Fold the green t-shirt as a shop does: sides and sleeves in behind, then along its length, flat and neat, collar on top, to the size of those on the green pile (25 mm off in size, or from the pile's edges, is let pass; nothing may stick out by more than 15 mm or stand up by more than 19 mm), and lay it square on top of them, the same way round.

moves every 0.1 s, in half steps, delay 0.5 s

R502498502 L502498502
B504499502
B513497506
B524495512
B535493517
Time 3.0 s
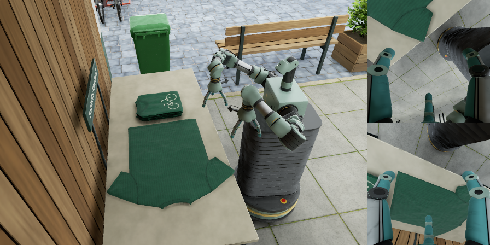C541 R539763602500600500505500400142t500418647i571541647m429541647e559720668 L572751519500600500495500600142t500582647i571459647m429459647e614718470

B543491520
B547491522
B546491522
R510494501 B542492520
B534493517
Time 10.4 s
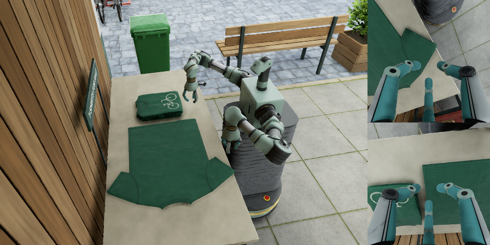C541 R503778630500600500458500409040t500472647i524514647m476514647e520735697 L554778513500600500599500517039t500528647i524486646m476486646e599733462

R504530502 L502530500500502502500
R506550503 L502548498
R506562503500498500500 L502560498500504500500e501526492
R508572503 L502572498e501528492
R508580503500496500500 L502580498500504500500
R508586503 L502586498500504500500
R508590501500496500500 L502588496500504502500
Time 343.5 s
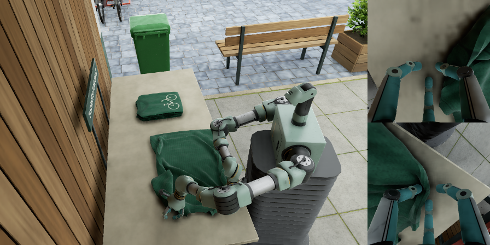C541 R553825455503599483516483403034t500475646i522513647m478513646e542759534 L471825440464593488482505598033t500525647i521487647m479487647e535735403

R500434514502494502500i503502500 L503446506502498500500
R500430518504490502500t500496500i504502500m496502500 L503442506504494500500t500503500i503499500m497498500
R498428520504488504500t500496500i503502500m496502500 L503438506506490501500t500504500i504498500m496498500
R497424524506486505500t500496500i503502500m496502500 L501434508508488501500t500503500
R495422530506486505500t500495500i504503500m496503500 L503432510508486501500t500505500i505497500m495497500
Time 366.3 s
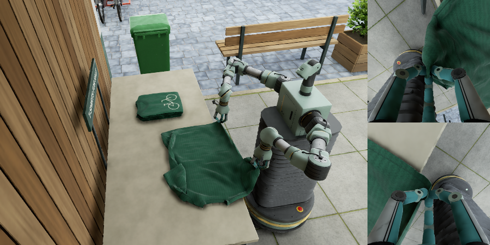C541 R554820619492600498598508517000t500490643i504504641m493504642e582747685 L594802499491600498402491485002t500511644i507496643m492496643e636734441

L514494504
R506498503
L506498501
hold
hold
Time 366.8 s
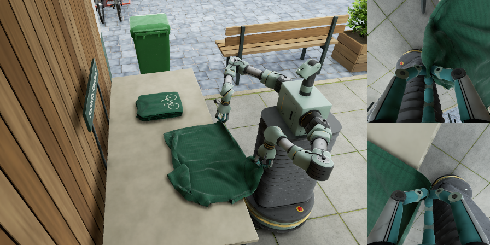C541 R556820621491600498598509517000t500490643i504504641m493504642e583747687 L599800500491600499401491490002t500511644i507496643m493496643e638734440

hold
R498494500 L496490500
R494488499 L490482501500498498500
R490484499500500498500 L484476500
R488484499 L480474500
R488484497 L478472500
R488482497 L478472498500498498500
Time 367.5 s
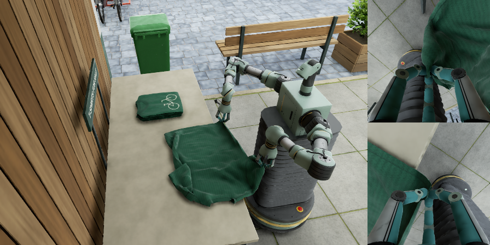C541 R557820621491600498598509517000t500490643i504504641m493504642e583747688 L601800500491600499401491492002t500511644i507496643m493496643e639733440

R486480496500500498500 L476470497
R484480496 L474470497500496498500
R482480496 L472468499
R482480496 L470468499500496500500
R482480496500500498500 L466468498
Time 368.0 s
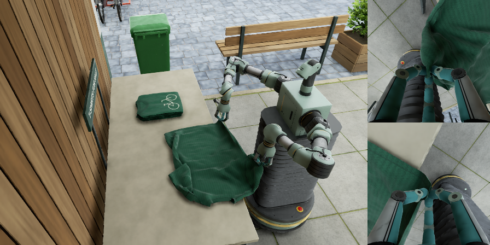C541 R555818621492600498598508517000t500490643i504504641m493504642e583746687 L598797500492600499401492491002t500511644i507496643m493496643e638731441

R480480496 L466468498500496498500
R480480496 L464468498
R478480496500500498500 L462468496500496498500
R478480496 L460468496
R478480496500500498500 L458470495500496500500
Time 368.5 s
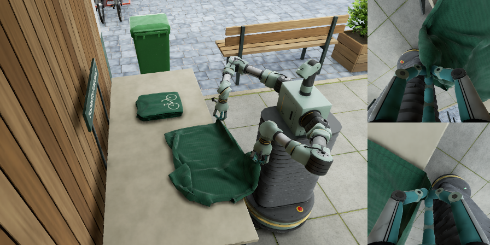C541 R552814620493600499598507517000t500490643i504504641m493504642e582744685 L592791499494600499401494489002t500511644i507496643m493496643e636728442

R478480496500500496500e488484479 L456470495500496500500
R476480495 L454468495500494500500
R474480495500500496500 L452468495
R474480495 L452470495500494502500
R474482495500500496500 L450472496
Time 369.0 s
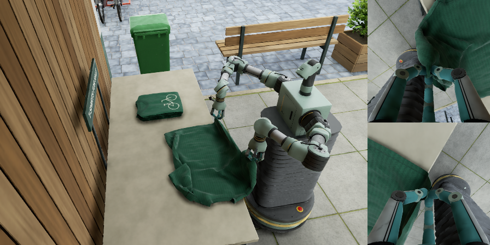C541 R548811619495600499598506517000t500490643i504504641m493504642e580742683 L585785499495600499401495487002t500511644i507496643m493496643e632725445

R475484493 L450476494500494502500
R475488493502500496500 L448480494
R476490495 L449486492500494500500
R476496495 L449494492500494500500
R478500496 L451504490500494502500
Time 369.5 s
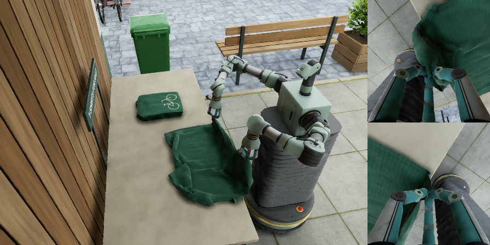C541 R543808618497600499598503517000t500490643i504504641m493504642e579739680 L575780498495600499401495484002t500511644i507496643m493496643e628721449

R478506496 L451514490500494504500
R481510494500500500500 L451524490500494504500
R480514496 L451536490500494504500
R480516496 L451544490500494502500
R480518496 L451550490500494502500
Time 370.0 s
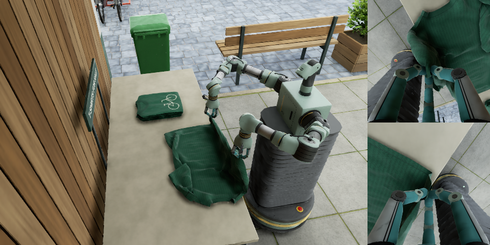C541 R537806617499600500599501517000t500490643i504504641m493504642e576738675 L565777496495600499402495480002t500511644i507496643m493496643e623719453

R483520494 L453552491500494502500
R482522496 L455556489500494504500
R482522496 L455556489500494504500
R482520496 L455554491500494504500
R484520496 L457550491500494504500
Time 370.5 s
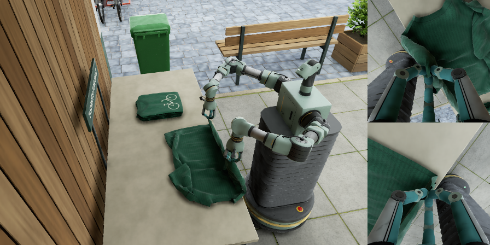C541 R533808616500600500599500517000t500490643i504504641m493504642e574739672 L554782494494600499403493476002t500511644i507496643m493496643e617723456

R484520496 L459548491502494504500
R486518496 L461544492
R486516496 L461542492500496504500
R486514496 L463540492500496504500
R486514496 L464538494500496504500
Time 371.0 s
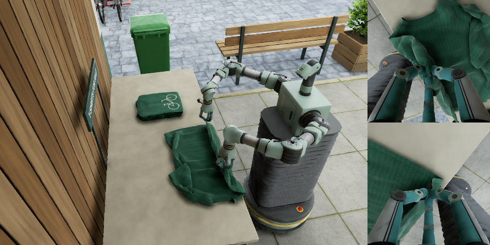C541 R529813615500600500599500517000t500490643i504504641m493504642e572742670 L545793492492600498404492472002t500511644i507496643m493496643e611729459

R486514496 L467536492
R488514497 L467536492500496504500
R488514497 L469534492
R490512497 L470534495500498504500
R490512497 L472530495500498504500
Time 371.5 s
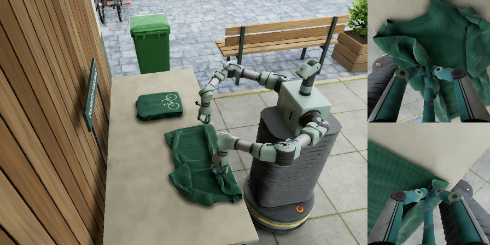C541 R526817614500600500599500517000t500490643i504504641m493504642e571744667 L536803491490600498405490469002t500511644i507496643m493496643e606736462

R492510497 L474530495
R492510497 L476528495500498504500
R492510499 L479526494
R492510499 L480526496500498502500
R494508499 L480522496500498502500
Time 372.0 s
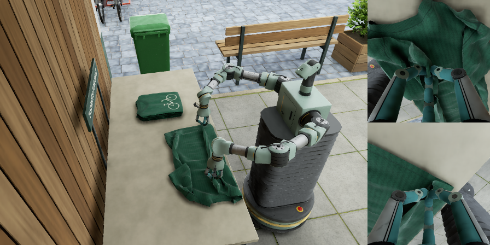C541 R523820613500600500599500517000t500490643i504504641m493504642e570747665 L529810489489599498406489467002t500511644i507496643m493496643e601741465

R496508500 L484522496500498502500
R498504500 L490514497
hold
hold
hold
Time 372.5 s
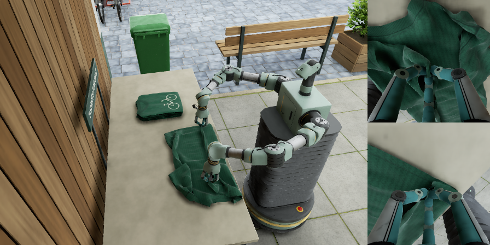C541 R521822612500600500599500517000t500490643i504504641m493504642e569748663 L524816488487599498407487466002t500511644i507496643m493496643e598745468

hold
hold
hold
hold
hold
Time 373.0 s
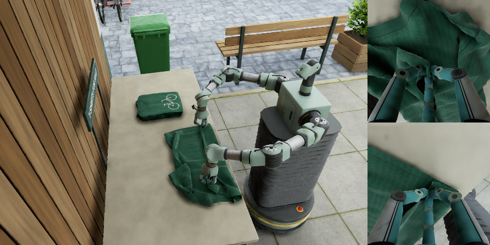C541 R520824612499600500599501517000t500490643i504504641m493504642e568749662 L521819487486599498407486465002t500511644i507496643m493496643e597748470

hold
R506494501 L512490503
R508492501 L519482506
R512488503 L527472509500502498500
R514486504 L531468512500504498500
R514486504 L535466512e511472489
R516486504 L537466514500504496500
R516484502 L539462514500504496500
R516482504 L541460515500504496500
R518482502 L543458515500504496500
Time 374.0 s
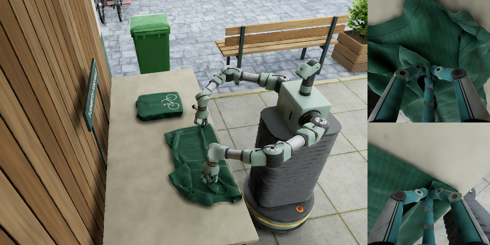C541 R520823612499600500599501517000t500490643i504504641m493504642e569749663 L523818488486599498407487465002t500511644i507496643m493496643e598746468

R518482504 L544458517500506496500
R520482504 L546456517
R520480504 L546456517498506496500
R522480504 L548452518
R522478502 L550452518500506496500
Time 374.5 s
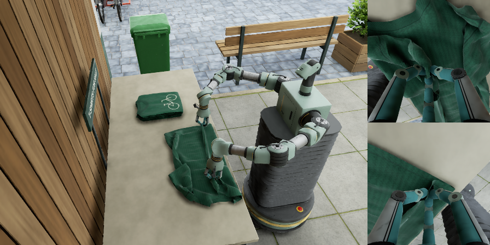C541 R523821613499600500599501517000t500490643i504504641m493504642e570747665 L530811491488599498406488468002t500511644i507496643m493496643e602740465

R524478505 L554448518
R526476505 L556444520500504496500
R528474505 L562440523500504496500
R530472505 L566434524
R530472505500500498500 L568434524500504496500
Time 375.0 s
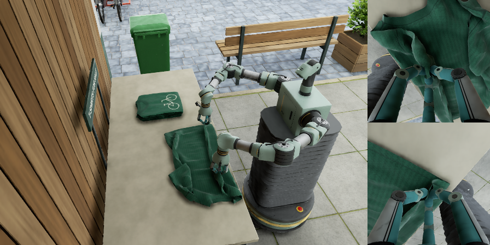C541 R526817613499600500599501517000t500490643i504504641m493504642e571745667 L538803494490600498405490471002t500511644i507496643m493496643e606734462

R529474507 L566436522
R526476505 L558444521500502496500
R522480504 L546454517500502496500
L529468511
L513486506
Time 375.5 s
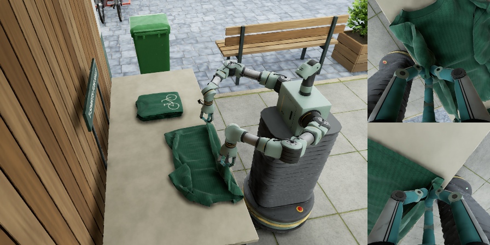C541 R531813614499600500599501517000t500490643i504504641m493504642e573742671 L549792498492600499404492474002t500511644i507496643m493496643e612728458

R500500500 L494502499
R492506499 L478518496500498500500
R486510498 L465530492
R482514498 L455538491500496502500
R480516496 L449544490
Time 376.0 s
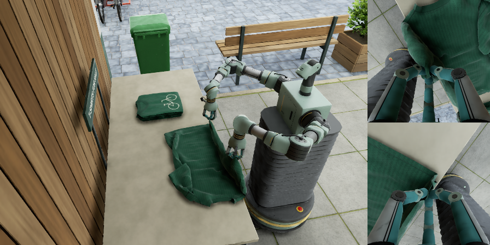C541 R535809615500600500599500517000t500490643i504504641m493504642e574740673 L560782501494600499403494475002t500511644i507496643m493496643e617722456

R480516496 L445546490500498504500
R482516496 L447546488500498504500
R482516498 L449546488500496504500
R484516496 L451544488500496504500
R484516496500500502500 L451546490499496506500
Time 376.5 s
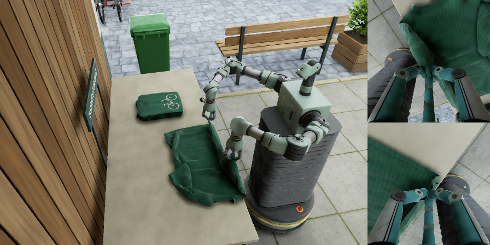C541 R533811615500600500599500517000t500490643i504504641m493504642e574741672 L555786501495600499403495474002t500511644i507496643m493496643e614724458

R484516496 L451544490499496506500
R484516496 L453546491499496506500
R484516496 L453544491499496506500
R484514496 L455544491500496504500
R486514496 L457542491500496504500
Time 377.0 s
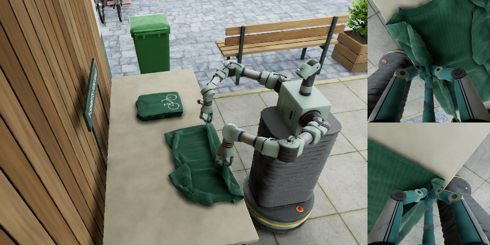C541 R529814614500600500599500517000t500490643i504504641m493504642e572743669 L544795498493600499404493472002t500511644i507496643m493496643e608730461

R486514498 L459540491500496504500
R488514499 L461538492499496506500
R488512499 L463536492
R490510497 L465534492500496504500
R490510497 L468532494
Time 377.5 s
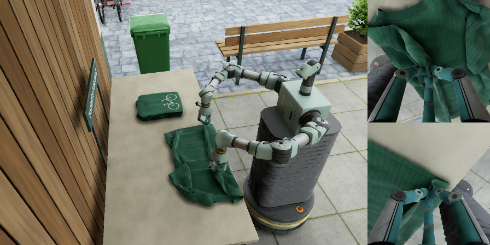C541 R526818613500600500599500517000t500490643i504504641m493504642e571745667 L534805496490599498405490470002t500511644i507496643m493496643e603736465

R492510499 L471530493500496504500
R492508499 L472528495
R492508499 L473526493500498504500
R494508499 L476524495500498504500
R494508499 L476522495
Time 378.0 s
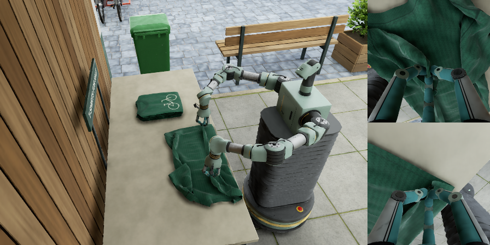C541 R523821613500600500599500517000t500490643i504504641m493504642e569747665 L526813495488599498406488468002t500511644i507496643m493496643e598742469

R494506499 L478520496
R494504499 L482520496500498502500
R496504498 L484516496
L490510497500498502500
hold
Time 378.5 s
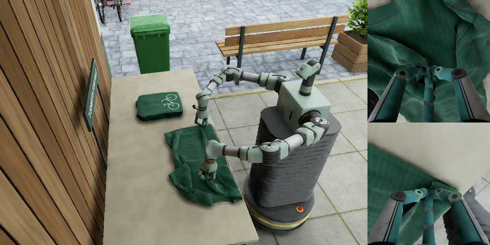C541 R521823613500600500599500517000t500490643i504504641m493504642e569749663 L520819493486599498407486466002t500511644i507496643m493496643e595747473

R502498500
L502498500
hold
hold
hold
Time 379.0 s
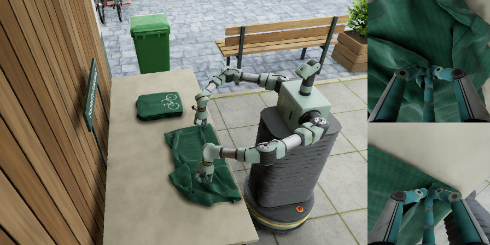C541 R519825612500600500599500517000t500490643i504504641m493504642e568750662 L516823493485599497408485465002t500511644i507496643m493496643e592751476

R506494501 L512488501
R508490501 L520480504500502498500
R512486501 L530470505
R512484503 L534466506500504498500
R514484504 L538464504500504498500
R514482504 L540462506500504496500
R516482504 L543462507500504496500
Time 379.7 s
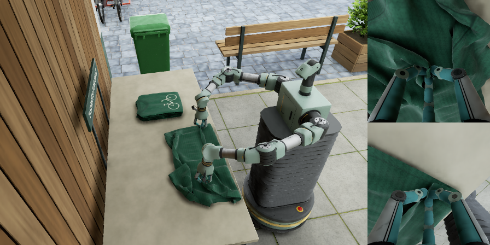C541 R520825612500600500599500517000t500490643i504504641m493504642e568750662 L516823493485599497408485465002t500511644i507496643m493496643e592751477

R518482502 L545460509500504496500
R518482504 L549458508500504496500
R520480502 L551456508500504496500
R520480504 L555456508500506496500
R522480504 L559456511501506494500
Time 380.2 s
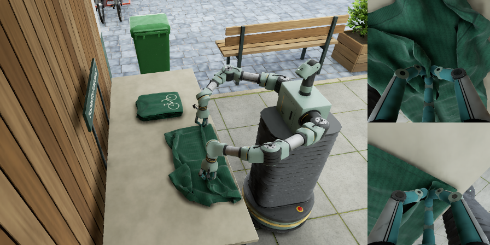C541 R522822613500600500599500517000t500490643i504504641m493504642e569748663 L522817494486599498407486467002t500511644i507496643m493496643e596746472

R522480504 L561456511501506494500
R524480505 L563456511
R524478505 L569456512500504496500
R528476505 L577456515500504496500
R530476505 L585454516500504496500
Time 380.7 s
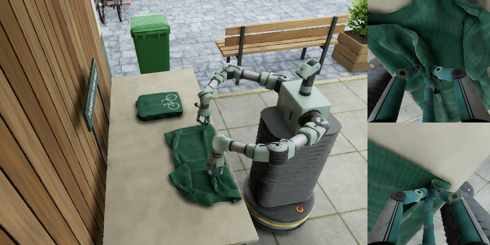C541 R525819613500600500599500517000t500490643i504504641m493504642e570746666 L532809495489599498405489470002t500511644i507496643m493496643e601740466

R534476506 L595454517
R535476508 L598454519500504496500
R535476508 L598454519e545468475
R531478508 L591460518500504496500
R528482505 L581466515
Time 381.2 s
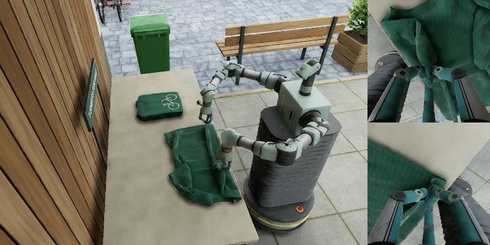C541 R529815614500600500599500517000t500490643i504504641m493504642e572744669 L545801498491600499404491473002t500511644i507496643m493496643e608734460

R520486504 L559476511500502496500
hold
R502498500 L506498501
R492504499 L482508498500498498500
R484510496 L460518494500496500500
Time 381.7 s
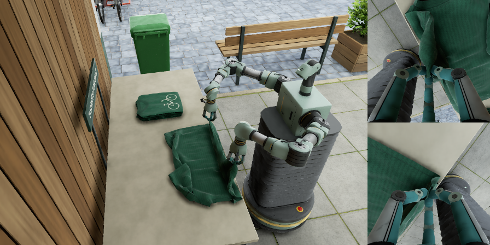C541 R535811615499600500599500517000t500490643i504504641m493504642e574742673 L563793501493600499403493475002t500511644i507496643m493496643e617728454

R478514496 L447524490
R476516495 L441530487500496502500
R474516497 L439534487500496504500
R476516497 L441536489
R476516495 L445538490500496504500
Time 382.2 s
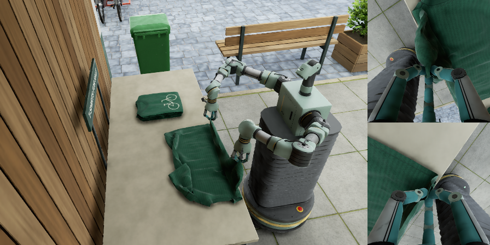C541 R536811616500600500599500517000t500490643i504504641m493504642e575741674 L566791502495600499403495475002t500511644i507496643m493496643e620726452

R478516496 L447542490500496502500
R478516496 L447544488500494502500
R480518496 L449546488500494502500
R480518496 L449546488500494504500
R482516496 L451546490
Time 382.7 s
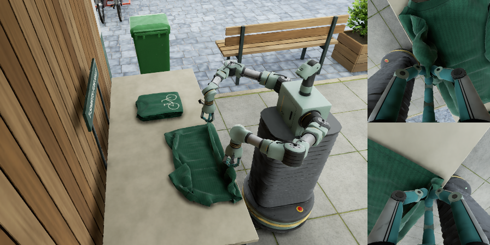C541 R531814615500600500599500517000t500490643i504504641m493504642e573743671 L554798499493600499404493473002t500511644i507496643m493496643e614730456

R482516496 L453544491500496504500
R484514496 L457542491500496502500
R486516496 L459538491500496502500
R486514496 L461536492500496502500
R486514496 L462534494
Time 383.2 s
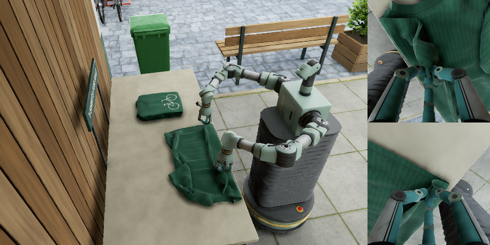C541 R526818614500600500599500517000t500490643i504504641m493504642e571746668 L544807497492600499405492469002t500511644i507496643m493496643e608736460

R488512497 L464534494500498502500
R488512497 L466532494500498502500
R490512497 L468530494500498502500
R490510499 L472526495500496502500
R492510499 L474524495
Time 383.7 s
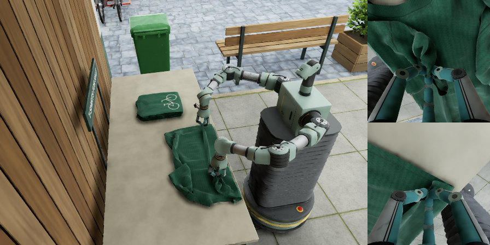C541 R523822613500600500599500517000t500490643i504504641m493504642e570748665 L535816495491600499406491467002t500511644i507496643m493496643e602742464

R494508499 L478522496500498504500
L484514496
hold
R500498500
hold
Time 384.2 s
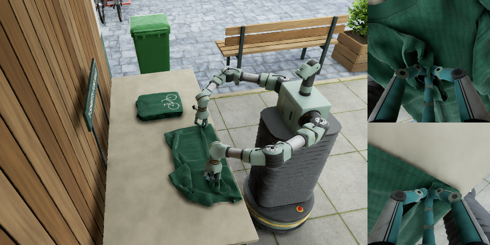C541 R520825612500600500599500517000t500490643i504504641m493504642e569750663 L528822494491600498407491465002t500511644i507496643m493496643e598747468

hold
hold
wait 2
R502498500500500504500t500519489i480487484m522487483 L502500500498504496500t500481489i477513482m523513482
R502498500497500508500t500518490i481487485m521488484 L500502500499510492500t500482490i479512484m521512484
Rt500512493i488491491m515491490 L498502502499510492500t500488494i485509490m515508490
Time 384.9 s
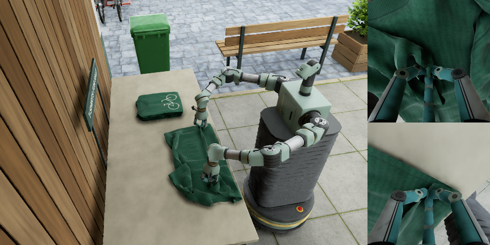C541 R519826612500600500599500517000t500490643i504504641m493504642e568751662 L525825494489599498407489465002t500511644i507496643m493496643e596750470

R500500500t500500499i502499500m501500499 L498500502t500500499i499501499m501501499
R498498500t500490503i514506505m489506504 L496498500t500510502i511494503m490494503
R498498500t500490503i514506505m488507505 Lt500509503i511494504m490494504
R498496498t500487502i517508504m485508504 L498498498t500514502i515491503m485491503
R498498498t500493501i508504502m492505502 L498498500t500506501i507496502m493496502
R498498500t500497500i504502500 Lt500508500i509494500m492495500
R498498500 L498498500t500503500i504497500m497498500
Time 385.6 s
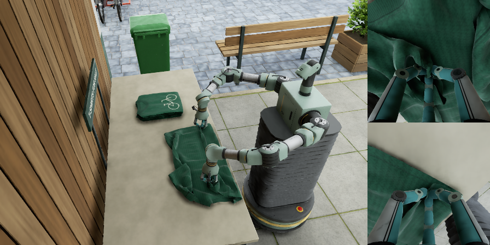C541 R519826612497600499598503517001t500489644i504504642m493504642e569751663 L525825494493600498405493469003t500511644i507496643m492496643e595750473

R498498500 L498498500t500505500i505497500m495497500
R496498498 L496498500m497498500
R494498497 L490498499500504504500i502499500
R490498497m498500500 L482498496499508508500
R486498498 L474498495497508510500
